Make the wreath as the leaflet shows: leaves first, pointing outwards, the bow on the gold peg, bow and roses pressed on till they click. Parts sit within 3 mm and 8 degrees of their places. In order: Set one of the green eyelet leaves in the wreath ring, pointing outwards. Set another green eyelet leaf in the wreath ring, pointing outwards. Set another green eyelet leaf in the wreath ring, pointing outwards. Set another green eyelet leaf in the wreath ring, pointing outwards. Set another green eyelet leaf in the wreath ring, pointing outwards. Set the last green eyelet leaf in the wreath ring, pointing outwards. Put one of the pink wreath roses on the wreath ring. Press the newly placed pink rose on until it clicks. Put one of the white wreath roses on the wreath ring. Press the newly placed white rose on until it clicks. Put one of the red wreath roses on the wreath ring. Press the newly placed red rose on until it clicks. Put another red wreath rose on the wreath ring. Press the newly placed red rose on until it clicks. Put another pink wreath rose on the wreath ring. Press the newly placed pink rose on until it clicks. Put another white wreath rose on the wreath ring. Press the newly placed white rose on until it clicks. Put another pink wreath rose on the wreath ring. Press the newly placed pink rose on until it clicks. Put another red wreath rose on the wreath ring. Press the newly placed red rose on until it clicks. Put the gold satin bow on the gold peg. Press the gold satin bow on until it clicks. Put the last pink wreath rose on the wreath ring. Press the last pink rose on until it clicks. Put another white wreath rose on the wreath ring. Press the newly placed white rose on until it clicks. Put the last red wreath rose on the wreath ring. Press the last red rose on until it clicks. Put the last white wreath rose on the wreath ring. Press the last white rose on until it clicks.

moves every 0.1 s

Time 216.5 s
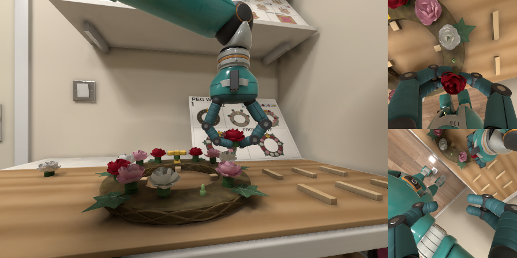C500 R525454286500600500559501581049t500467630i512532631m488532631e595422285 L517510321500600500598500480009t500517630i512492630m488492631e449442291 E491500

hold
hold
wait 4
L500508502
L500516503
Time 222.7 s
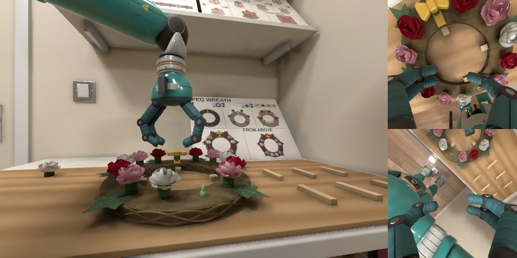C500 R525455286499600500559501581049t500467630i512532631m488532631e595422285 L483510328500600500595499467049t500534631i512468631m488468631e423442289 E491500

L438501508500509501500
L438501509500509500500t500500499
L438500509500509500500e460504482
L438500509500509500500e463504480
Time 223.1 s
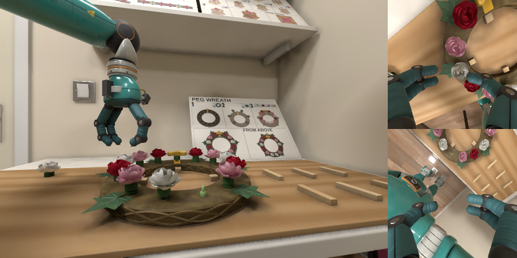C500 R525455286499600500559501581049t500467630i512532631m488532631e595422285 L456510332501600500589499455049t500534630i512468631m488468631e403444282 E491500

L438500509500509501500e468505481
L438501509500509501500e471506481
L438500509500509500500e474507482
L439501508500509500500e478507484
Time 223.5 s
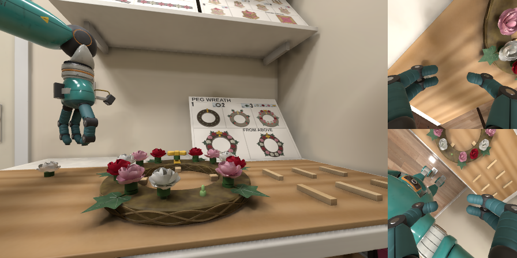C500 R525455286499600500559501581049t500467630i512532631m488532631e595422285 L429510336501600500582499443049t500534630i512468631m488468631e390447274 E491500

L445503508500508501500
L454505507500507501500
L470511504
L486514502500502500500
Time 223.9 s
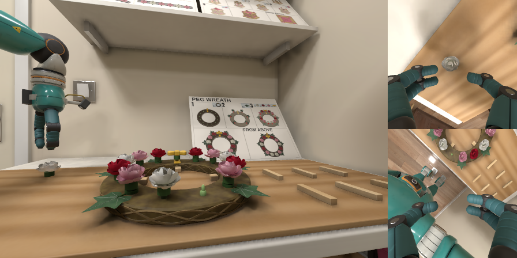C500 R525454286500600500559501581049t500467630i512532631m488532631e595422285 L412514338500600500577499437049t500534630i512468631m488468631e384450269 E491500

L496510501
hold
hold
L500500500
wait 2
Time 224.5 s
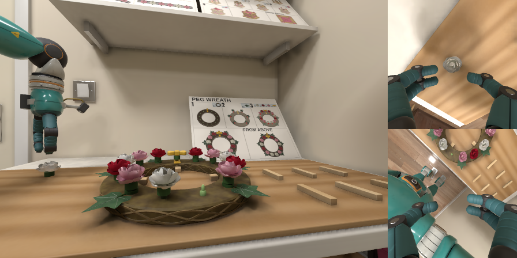C500 R525455286500600500559501581049t500467630i512532631m488532631e595422285 L411515338500600500577500436049t500534630i512468631m488468631e383451269 E491500

L501508501
L502517501
L502524501
L500526501
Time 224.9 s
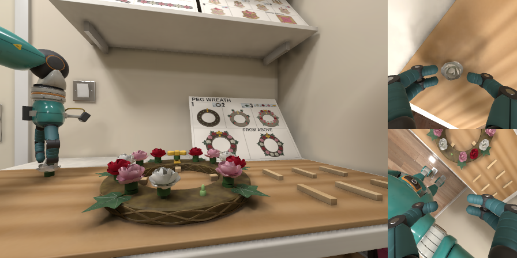C500 R525455286500600500559501581049t500467630i512532631m488532631e595422285 L412523339500600500577500436049t500534630i512468631m488468631e383454270 E491500

L500523500
L500519499
L500511500
hold
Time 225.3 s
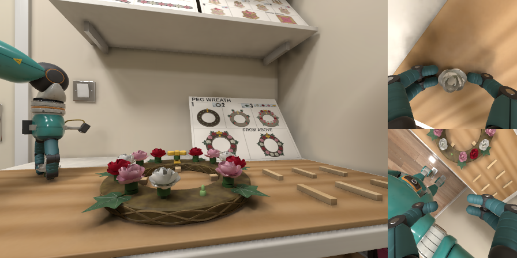C500 R525455286500600500559501581049t500467630i512532631m488532631e595422285 L412529339500600500577500436048t500534630i512468630m488468630e383457271 E491500

Li500499501
L500501500500500500500m500499501
Lt500496500i500504501m500504501
Lt500488500i500512500m500512500
L500500500i500512500m500512500
Lt500488500i500512500m500512500
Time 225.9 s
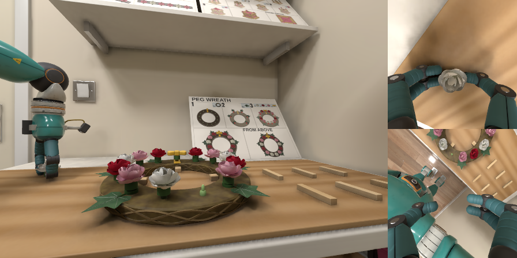C500 R525455286500600500559501581049t500467630i512532631m488532631e595422285 L412529339500600500577500436031t500525630i512477631m488477631e383457271 E491500

L500499500t500491500i500512500m500512500
Li500505500m500505500
Lt500494500i500505500m500505500
Lt500504499i500502499m500502499
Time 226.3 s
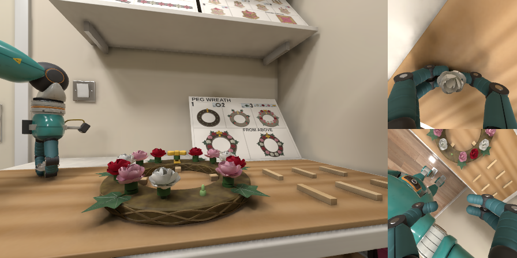C500 R525455286500600500559501581049t500467630i512532631m488532631e595422285 L412529339500600500577500436013t500516630i512486631m488485631e383457271 E491500

Lt500502498i500505499m500505499
Lt500500497i500505498m500505498
Li500505499
Lt500498500
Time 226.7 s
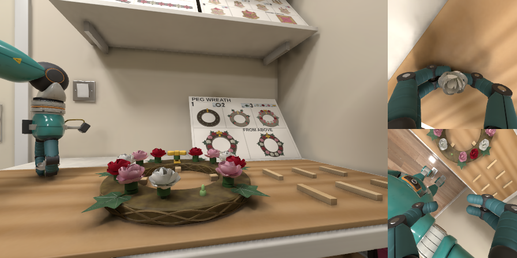C500 R525455286500600500559501581049t500467630i512532631m488532631e595422285 L412529339500600500577500436010t500517628i512490630m488490629e383457271 E491500

L500499500t500498500m500502500
L500491500m500502500e502493500
L501480500t500497499
L506464498500501500500t500496499i500503499m500503499
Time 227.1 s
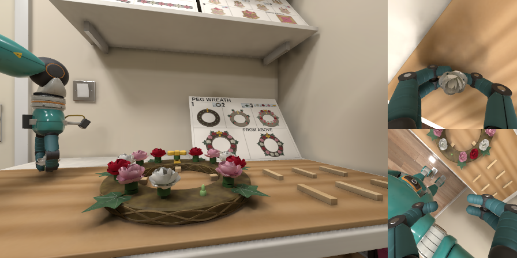C500 R525455286500600500559501581049t500467630i512532631m488532631e595422285 L412525339500600500577500436009t500517629i512491630m488491630e383454271 E491500

L513455494500502500500i500504499
L531466487500505500500m500504499
L548483480500507500500
L558494476500509500500m500503499e512487506
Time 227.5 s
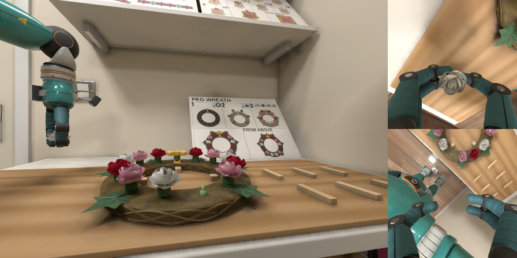C500 R525455286500600500559501581049t500467630i512532631m488532631e595422285 L425511334500600500572500431008t500516629i512492630m488492630e385448270 E491500

L560499475499509500500t500498499i500502499m500502499
L561500474499509500500
L560500474500509500500
L560500475500510499500m500501500
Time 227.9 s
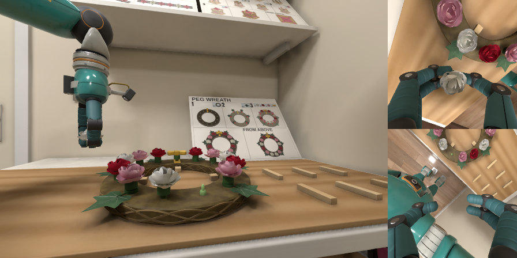C500 R525454286500600500559501581049t500467630i512532631m488532631e595422285 L451510322499600500562501421008t500516629i512492630m488492630e393444275 E491500

L561500475499510499500e532491519
L561500475499509499500t500498500
L560500475500509500500t500499500i500501500
L557501476500509500500
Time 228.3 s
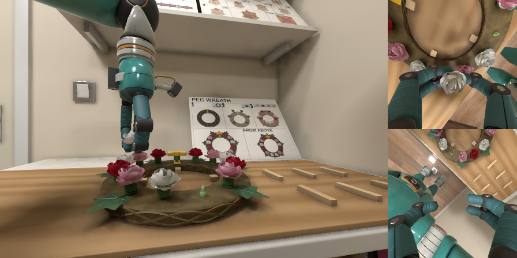C500 R525455286500600500559501581049t500467630i512532631m488532631e595422285 L478511311499600500550500413008t500517629i512492630m488491631e409441284 E491500

L552500478500508499500e540495513
L540500483500506499500e532495508
L527499489500504499500
L518499493500503499500t500499500
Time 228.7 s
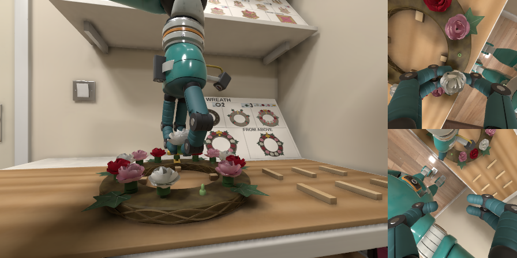C500 R525454286500600500559501581049t500467630i512532631m488532631e595422285 L494510304499600500542500409008t500517629i512492631m488491631e423439288 E491500

L511500495
L507500497500501500500
L504500499i500501500
hold
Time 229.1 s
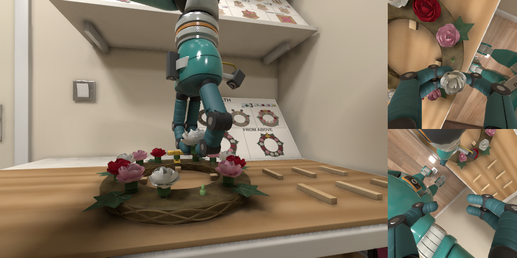C500 R525454286500600500559501581049t500467630i512532631m488532631e595422285 L499510302500600500539500408008t500517630i512492631m488491631e427439289 E491500

L500500500
Lt500499499
hold
hold
